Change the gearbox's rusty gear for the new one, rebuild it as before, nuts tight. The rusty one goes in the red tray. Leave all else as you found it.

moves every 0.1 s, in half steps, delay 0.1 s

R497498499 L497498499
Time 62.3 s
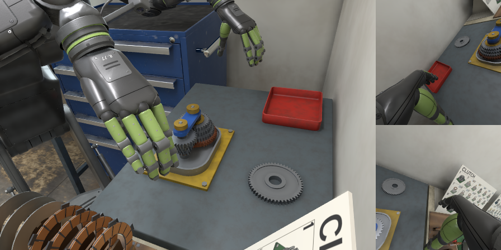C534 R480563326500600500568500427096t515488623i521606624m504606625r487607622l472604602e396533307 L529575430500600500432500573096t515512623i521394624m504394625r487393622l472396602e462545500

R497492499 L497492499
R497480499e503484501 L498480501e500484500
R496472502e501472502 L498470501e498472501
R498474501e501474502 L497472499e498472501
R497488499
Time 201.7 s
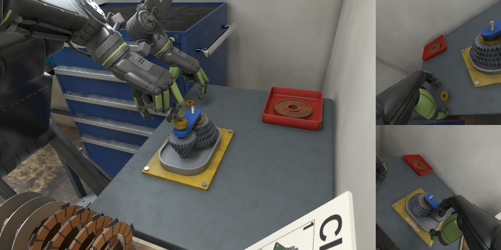C534 R480577368500600500599500483039t515518624i523574625m506570623r490540565l479539559e440500302 L493597421500600500400500505053t514488625i524419625m506419626r490460566l479461559e488519490

R525502478m501509502
R512498462
R501498450m499504501
R491500446m498499500
R480500456m497494499
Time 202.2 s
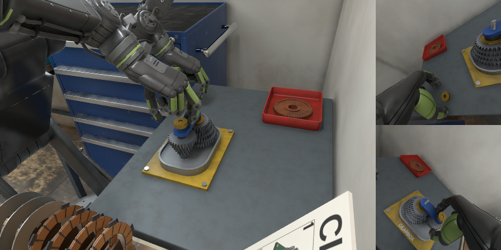C534 R486578363500600500599500484047t515518624i523576625m509585627r490540566l479539559e438499299 L494597422500600500400500505053t515488625i524419625m506419626r490460566l479461559e488519490

R470500468498502501500m498494499
R464500482i498490499m499496499
R464500500i499487499
R469500518i500486499
R480498535i500489500
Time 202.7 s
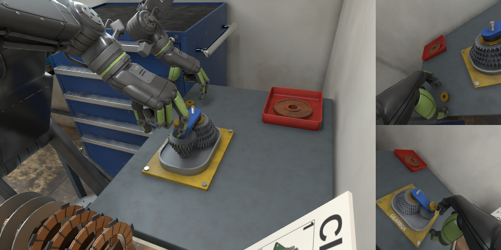C534 R480578356500600499598500483046t515518624i523580625m506577625r490540566l479539559e432499293 L494597421500600500400500505053t515488625i524419625m506419626r490460566l479461559e488519490

R491498545i501494500
R503500546i501500500
R511500544i501505500e532500536
R524502537i500506500
R532504519m502508502
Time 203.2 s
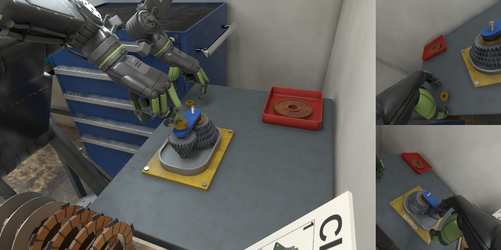C534 R478578366500600499598500482038t515518624i524571625m505570624r490540566l479539559e439500300 L493597421501600500400501505053t515488625i524419625m506419626r490460566l479461559e488518490

R530504498i500502500m502509502
R524502477m502510502
R512498462m501506501
R501498450
R489498447
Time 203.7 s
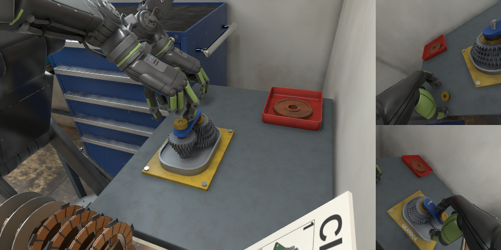C534 R486578366500600500599500484045t515518624i524575625m509581626r490540566l479539559e440500301 L494597422500600500400500505053t515488625i524419625m506419626r490460566l479461559e488518490

R480498456m498495500
R471500465i498494500m498494499
R463500481i497490500m498495499
R464500500i498487500
R469500518i499486500m500498500
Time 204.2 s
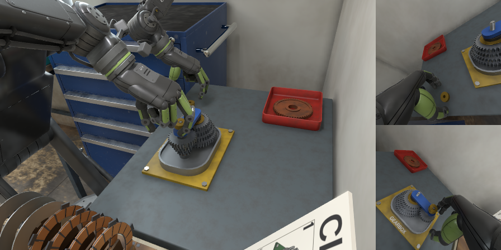C534 R482578356500600500599500483048t515518624i523584626m506578625r490540566l479539559e433499293 L494597421500600500400500505053t515488625i524419625m506419626r490460566l479461559e488518490

R480500535i500489499
R491498545i501494499
R503498546i501501500
R511500544i501506500
R523502536m502506501
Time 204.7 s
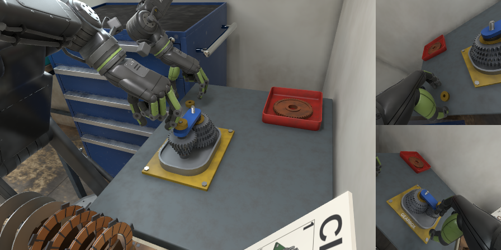C534 R478578363500600499598500482037t515518624i523569625m505571624r490540566l479539559e437500298 L493597421500600500400500505053t515488625i524419625m506419626r490460566l479461559e488518490

R530504519i501504500m502509502
R530504498m501510502
R524502477m501509502
R512498462m500505501
R503496453
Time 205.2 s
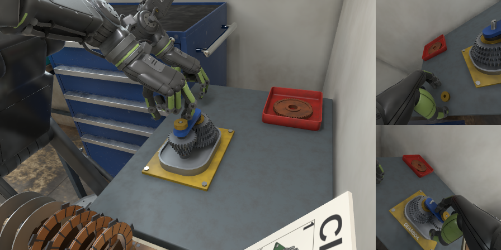C534 R485579368499600500599501484043t515518624i524575625m508577625r490540566l479539559e440501302 L494597422500600500400500505053t515488625i524419625m506419626r490460566l479461559e488518490

R495498464m498498500
Rm498494499
R495500494m498493499
Ri498497500m498493498
Rm499492498
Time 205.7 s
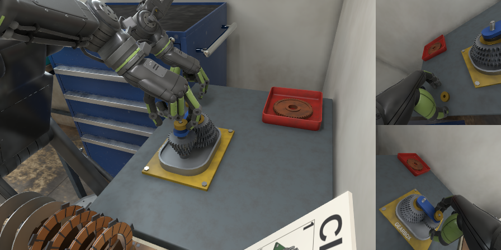C534 R486579362500600500599500484048t515518624i525578625m507582626r490540566l479539559e437500298 L494597421500600500400500505053t515488625i524419625m506419626r490460566l479461559e488518490

Ri498496500m500492498
Rm500491499
Ri498495500
Rm500491499
Ri498494500m501491498 L495496498
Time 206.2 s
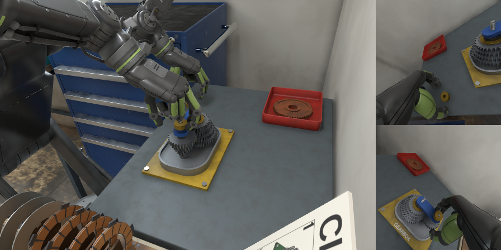C534 R486579361500600500599500484046t515518624i524578626m505579626r490540566l479539559e437500298 L494597421500600500400500505053t515488625i524419625m506419626r490460566l479461559e488518490

Rm501490497
Ri498494499
Rm501490497 L497498499
Ri499493499
R487500497m501490497
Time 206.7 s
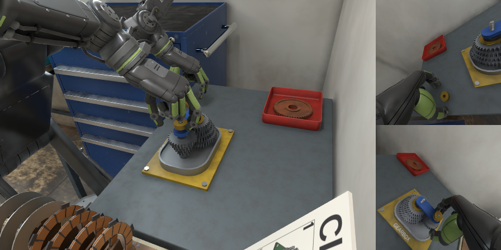C534 R487579361500600500599500483045t515518624i523577626m506578626r490540566l479539559e437500298 L494597421500600500400500505053t515488625i524419625m506419626r490460566l479461559e488518490

R483500484m500489497
R475500472i498493499
R465500471
R461500480i498487498m500499500
R463500498i499484498m500506502
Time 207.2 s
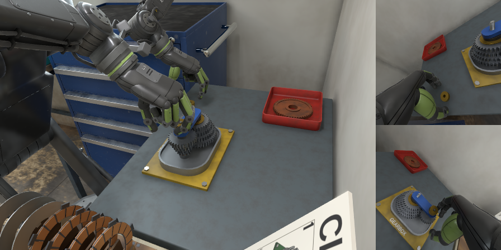C534 R483579356500600499599500483042t515518624i522582626m506568623r490540566l479539559e434500294 L493597421500600500400500505053t515488625i524419625m506419626r490460566l479461559e488518490

R471500517i500488498m500508502
R482500531i501495499
R493500539i501504501m500503501
R501500542i501508502e533504535
R510500546e534502536
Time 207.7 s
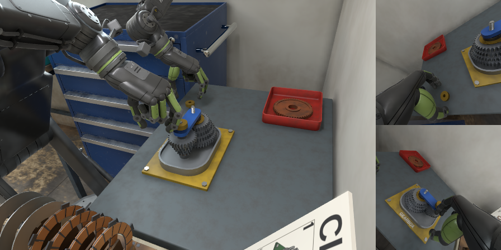C534 R478579361500600499598500482039t515518624i523570624m504574625r490540566l479539559e435501296 L493597421500600500400500505053t515488625i524419625m506419626r490460566l479461559e488518490

R520500544m503504501
R531504527i501502500m503509502
R540504504m502511503
R546502484m502511502
R533498463m500503500
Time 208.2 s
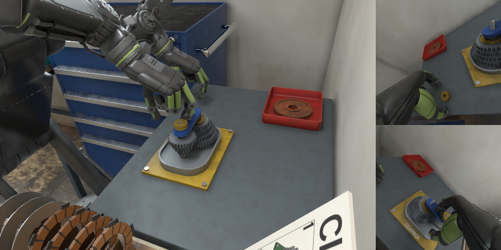C534 R486579368500600499599500483043t515518624i524576625m507577625r490540566l479539559e441501303 L494597422500600500400500505053t515488625i524419625m506419626r490460566l479461559e488519490

R517498449
R505498462m499499500
Rm499498500
Rm499497500
hold
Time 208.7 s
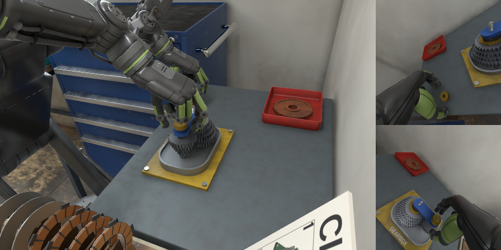C534 R489579360500600500599500483044t515518624i524576625m506578625r490540566l479539559e438500299 L493597421500600500400500505053t515488625i524419625m506419626r490460566l479461559e488519490

Rm500499500
hold
Rt500504500i500495500m500495500
R499496498500488500500
R501494497500472500500
R500494496502462499500t500502500
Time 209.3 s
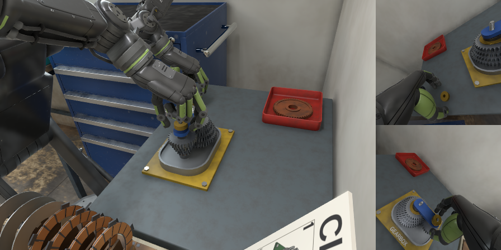C534 R490579361499600500599501487037t515520624i524572625m506572625r490540566l479539559e437500298 L493597421500600500400500505053t515488625i524419625m506419626r490460566l479461559e488519490

R498496496502458499500t500507499i499497499m500496499r500500499l500501499
R497498499500454500500t500501500i499499500m500499500r500500501l500501500
R498498501500456500500t500506499i499496499m500496499r500500499l500500499
R497498499502472499500t500498501i500501501m500502501r500500501l500500501
hold
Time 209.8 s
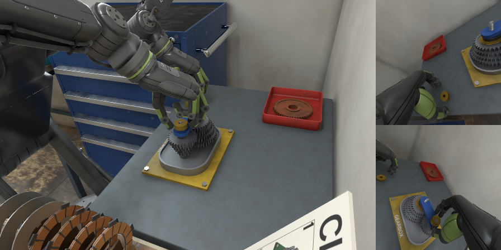C534 R490579360499600499597501526029t515525624i523569625m506569625r490540566l479539559e433495294 L493597421500600500400500505053t515488625i524419625m506419626r490460566l479461559e488519490

hold
Rm500501500
Rt500505500i500494500m500494500
hold
Rt500505500i500493500m500494500
Rt500502500i500495500m500495500
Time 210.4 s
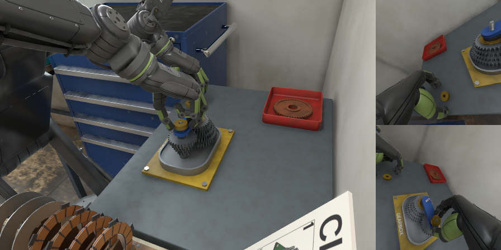C534 R490579360500600500595500530025t515527625i523566626m506566626r490540566l478539560e432495293 L493597421500600500400500505053t515488625i524419625m506419626r490460566l479461559e488519490

Rt500507498i500495498m500496498r500500499l501500499
Rt501515496i499492497m500494497r500500497l501500497
Rt502521493i498490496m500492495
Rr500500497l500500497
Ri499489497m500491497r500500497l500500498
Ri499489497r500500497l500500498
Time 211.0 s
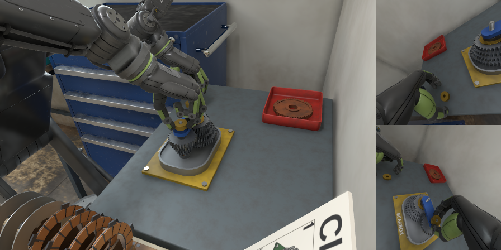C534 R490579360500600500595500530019t515529624i523564625m506564625r490540563l479540556e432495293 L493597421500600500400500505053t515488625i524419625m506419626r490460566l479461559e488519490

Rr500500497l501501498
hold
Rr500501497l500501498
R498498501500514500500
R498498501498546501500e516518514
R498498501498572501500r500501498l500501498
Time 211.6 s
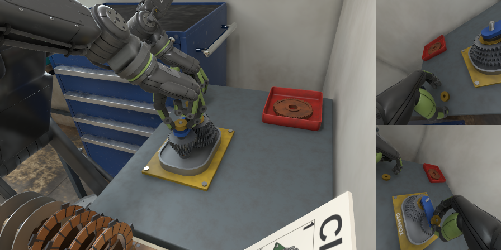C534 R490579360500600500597500526019t515529624i524564625m507563625r490541558l479541553e432496293 L493597421500600500400500505053t515488625i524419625m506419626r490460566l479461559e488519490

R497498499499582498500t503521493i498489496m499491496
R497498499499582498500t503524492i497487496m499489495
R497498499500582500500t504526490i497486495m499488494r499501499
R497498499500582500500t504528489
R497498499498584501500r499501499
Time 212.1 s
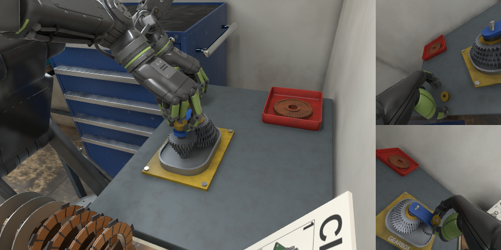C534 R490579360500600500590500456019t515529624i524563625m506563625r490542556l478542551e441503303 L493597421500600500400500505053t515488625i524419625m506419626r490460566l479461559e488519490

R499498498498582501500i498486495m500488495
R499498498498582501500t504521493i498489497m500491497
R496498497500582500500t506521494r500501500e525508554
R496498497500580500500t508523492i498489496m499489495e525482559
R496498497498572501500t509525492i497488496m499488495e523476554
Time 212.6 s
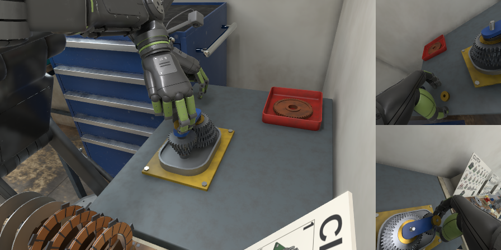C534 R490579361500600500534500406019t512529624i524563625m507564625r490543556l478542551e449510318 L493597421500600500400500505053t515488625i524419625m506419626r490460566l479461559e488519490

R497498499499550498500t511524492
R497498499499534498500m500491496
R499498498500528500500t514523492e501526511
R497498499500492500500e499500498 L497500499
Rt516523492e499484494
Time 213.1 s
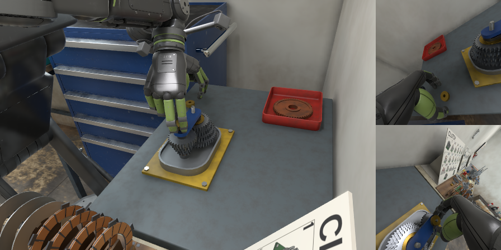C534 R490579360500600499489499401018t509530623i524563625m507563625r490543556l478542551e452509326 L493597421500600500400500505053t515488625i524419625m506419626r490460566l479461559e488519490

hold
hold
hold
Rt515524492i497486496m499491497 L501512497t500491500i500509500m500510500
L504528495t500488500i500512500m500512500
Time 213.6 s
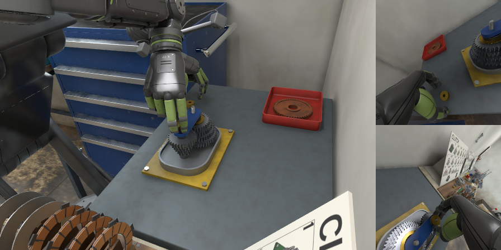C534 R490579360500600499498499400018t511530624i524564626m507562624r490543556l478542551e452507325 L493597421500600500400500505053t515488625i524419625m506419626r490460566l479461559e488519490

L503532496t500488500i500512500m500513500
Rt515523492i498487495m499492497 L499526498t500489500i500512500m500511500
Rt514521493m500493497 L497512499t500491500i500506500m500506500
Rt513519494i498488496m500494498 Lt500496500i500505500m500505500
Rt506521493 L498502501t500497498i500502499m500503498
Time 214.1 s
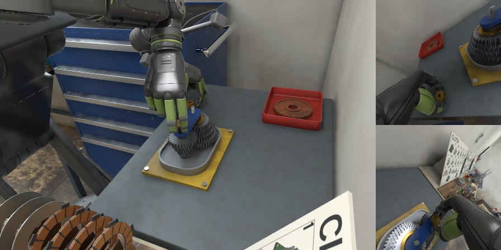C534 R490579360500600499498499400019t518529624i524563625m506562625r490543556l478542551e452507325 L494603421500600500400500506023t515473625i524436626m506435626r490460566l479461559e488522488

Rt505524491i497487495m500492496 Lt501490497i499505498m500506497r500500498l500500498
Rt505525491i497486495m500491496 Lt501483495i499507498m500508497r500500497l501500497
Lt501482495i499507498m500508497r500500497
Rt505528490i498485495m499490496 Lt501482495i499507498r500500497l501499497
Rt505528489m499489496 Li499508498m500508497r500500497
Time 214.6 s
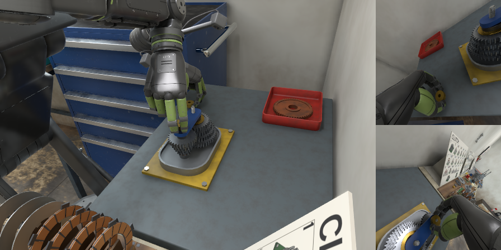C534 R490579360500600499498499400019t518529624i523563625m506562625r490543556l478542551e452507325 L494604421500600500400500506020t515472624i524438625m506437625r490460563l479461557e488522488

Rt503522493i498488496m500492497 Lr500500497l500500498
R498498496500500500500t501507498i499496499m501497499 Lr500500497l500500498
R498498496500498500500t500499500i499501500m501501500
R497496499t501497500i499503500m500503500 Lr500499497l500499498
R497492499t501496500i500505500m500505500
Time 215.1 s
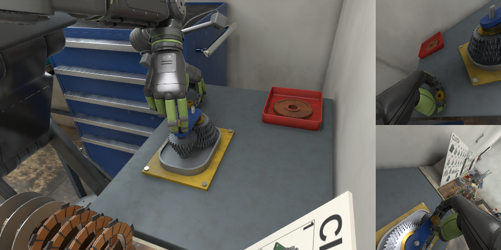C534 R490579360500600499499499400021t518527624i524564625m506563625r490543556l478542551e452507325 L494604421500600500400500506020t515472624i524438625m506437625r490460559l479460553e488522488

R495472496502496499500t499489500i500513500m500514500r500498504l500498504e500464496 Le500500500
R493452486502490499500t498491500i500511500m500511500r500499503l500499503e496442484 Lr499499499l500499499e500500500
R485452471500480500500t498494500i500506500r500498507l501498506
R477464460500470500500t498499500r500500504l500500503
R476476454500464500500r500500504l500500503 Lt502482495r500498499
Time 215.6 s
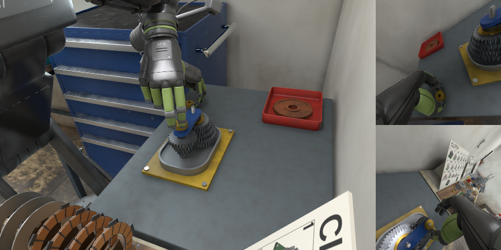C534 R488571357500600500507500400044t517517625i523577626m506576625r490541560l478540555e451498321 L494604421500600500400500506020t515472624i524438625m506437625r490459557l478459552e488522488

R476482454500462500500r500500502l500500502
R476486454500462500500r500500502 L498498501
R477488455500464500500 L497494499
R476488454500464500500r500499501l501500501 L499478494500496500500
R475488455500464500500r500499501 L500460482500492500500
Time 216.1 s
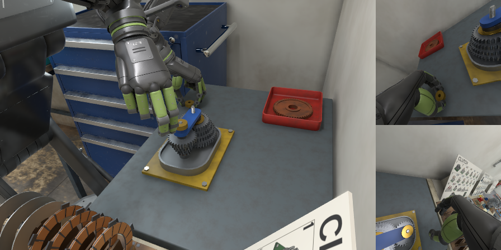C534 R483567345500600500541500409044t515517625i524576626m506576625r490541565l478540558e441490304 L494603421500600500400500505020t515472624i524438625m507437625r490457556l478459551e488522489

R475488455500464500500e439492437 L501450462500482500500e524492454
R476486454500464500500r500500501l500499501e434496437 L503448445500472500500e534498426
R477488451500462500500 L504448433502468499500
R476488452500462500500 L503450431503468501500
R475486455502464499500 L502452434501468502500
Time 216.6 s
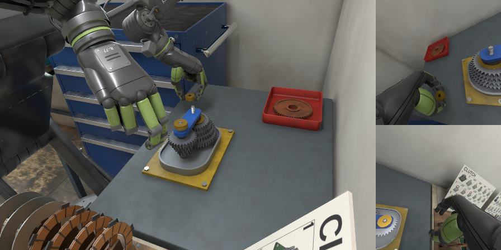C534 R477564332500600500570500428044t515517625i524576626m506576625r490540566l478539560e424487288 L495592410500600500401500486019t515472624i524438625m507437625r490457556l478459551e494522475

R476488456500464500500 L502452434500466500500e521488409
R476488456500464500500 L502452434500468500500e519466401
R476488456500464500500 L504452433502468499500e515454402
R476488456500464500500 L505456435502468499500e507450404
R479486459500466500500 L503460436500468500500e500450412
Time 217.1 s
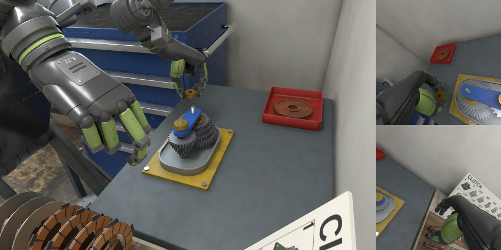C534 R471561320500600500590500456044t515517625i524576626m506576625r490540566l478539560e400486276 L497579391500600500410500456019t515472624i524438625m507437625r490457556l478459551e499517450

R481488467500472500500e429516484 L502470438500468500500e494452413
R487492480500480500500 L503484445500472500500e488460423
R493496490500490500500 L504498460500480500500e488482446
L503508476500486500500e491504469
R500498504 L500508491e495508485
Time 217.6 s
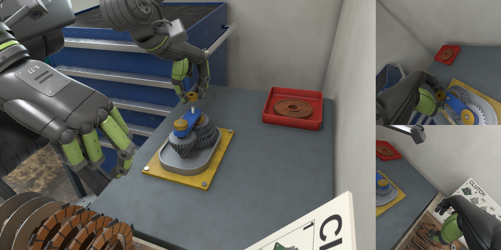C534 R467559312500600500597500477044t515517625i524576626m506576625r490540566l478539560e384488272 L498573375500600501425501434019t515472624i524438625m507437625r490457556l478459551e497506429

Le498502496
hold
Lt503483495i498508497
hold
hold
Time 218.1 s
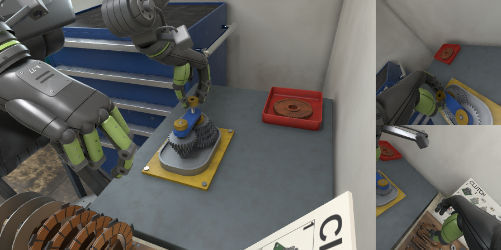C534 R467559312500600500597500477044t515517625i524576626m506576625r490540566l478539560e384488272 L498574374500600501427500432020t515472624i524438625m507437625r490457556l478459551e496507427

R500496504 L502498504
R501496506
hold
L500498504
hold
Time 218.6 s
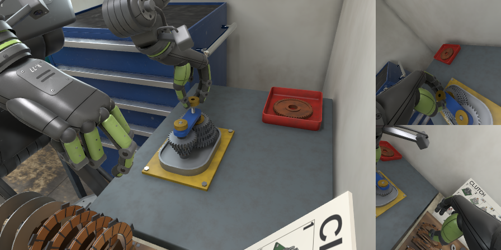C534 R467559312500600500597500477044t515517625i524576626m506576625r490540566l478539560e385488272 L499575374500600501427501432020t516472624i524437625m506437625r490457556l478459551e496507427

hold
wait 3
L497502504498500501500
L495504507
L496504506
hold
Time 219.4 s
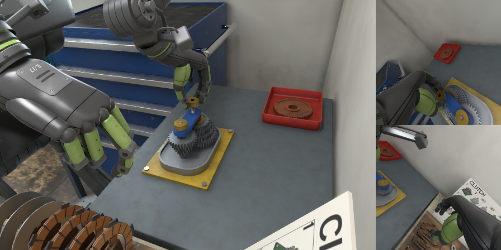C534 R467559312500600500597500477044t515517625i524576626m506576625r490540566l478539560e385488272 L498575374500600500427500432020t516472624i524437625m506437625r490457556l478459551e497508428

L499502503
L499504503t500483495
L499504503
L499502503
hold
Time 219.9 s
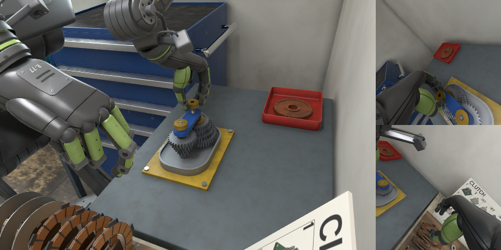C534 R467559312500600500597500477044t515517625i524576626m506576625r490540566l478539560e385488272 L498577374500600500427500432020t515472624i524438625m506437625r490457556l478459551e497508428

hold
hold
L498506501
L498512501500502500500
L497508504499518498500
L497502504497534499500
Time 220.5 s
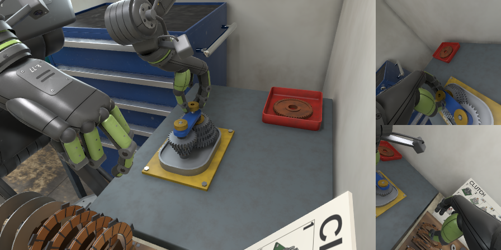C534 R467559312500600500597500477044t515517625i524576626m506576625r490540566l478539560e385488272 L498578374500600500426500432020t515472624i524438625m506437625r490457556l478459551e496509427

L497502504498542501500e508480521
L497500504500546500500
L497500504500546500500
L497500504500544500500
L498502505500544500500
